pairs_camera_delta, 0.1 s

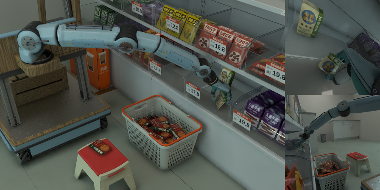R 391 25 1774, 2 83 55, 99 -11 13, 31, tips 15 21 125, 21 67 127, 4 67 126, -14 68 123, -31 68 112. Camera 1290, 1 -84 -54

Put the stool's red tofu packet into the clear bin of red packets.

position x=+0 y=+0 z=+0 rotation rx=-0.1 ry=+0.1 rz=-0.1 grip=+26 thumb thumb_x=+0 thumb_y=-12 thumb_z=-1 index index_x=+0 index_y=+16 index_z=-1 middle middle_x=+0 middle_y=+13 middle_z=-1 ring ring_x=+2 ring_y=+11 ring_z=-1 little little_x=+3 little_y=+15 little_z=-2
